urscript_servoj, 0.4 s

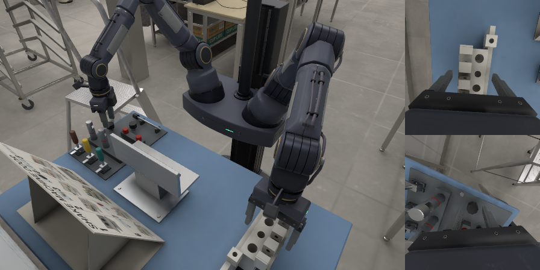R joints 2 30 -9 95 -19 54 61, 482 -300 50, 0 0 -100, -87 -50 0, 46. L joints 10 35 -11 66 -10 64 -18, 579 413 123, 17 0 -99, -1 -100 0, 94. Torso joints 499. Base. Camera 942 491 710, -60 -45 -66, -60 80 0
servoj([0.0321, 0.5181, -0.1594, 1.6546, -0.3282, 0.9374, 1.0712]) # right
rq_move(149) # right
servoj([0.1825, 0.6110, -0.1915, 1.1432, -0.1772, 1.1190, -0.3118]) # left
rq_move(37) # left
set_torso([0.499])
set_base([0.000, 0.000, 0.0000])

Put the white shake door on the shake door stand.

servoj([0.0450, 0.5573, -0.1663, 1.6730, -0.3320, 0.8756, 1.0732]) # right
servoj([0.1999, 0.6334, -0.1920, 1.1921, -0.1753, 1.0439, -0.3146]) # left
rq_move(38) # left
set_base([0.000, 0.000, -0.0005])
